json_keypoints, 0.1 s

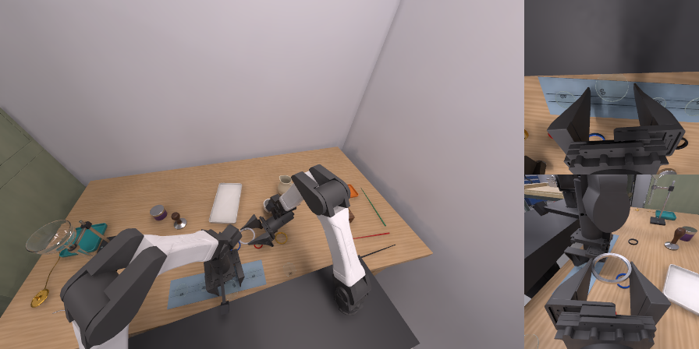R 344 -60 880, -22 94 -26, 98 21 -7, 64. L 215 42 785, -9 -2 -100, -6 100 -2, 75. Camera 32 -24 1510, 68 -21 -70, -29 -96 0
{"right": {"points": [369.9, -172.7, 911.2, 302.8, -68.4, 883.2, 384.8, -51.1, 877.2]}, "left": {"points": [226.7, 44.5, 904.3, 212.4, 89.2, 784.1, 218.3, -5.5, 785.6]}}

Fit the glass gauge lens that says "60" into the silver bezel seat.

{"right": {"points": [370.2, -172.6, 911.2, 307.9, -67.4, 882.7, 380.2, -52.0, 877.6]}, "left": {"points": [226.8, 43.8, 896.5, 213.0, 88.8, 776.3, 218.2, -5.9, 777.7]}}
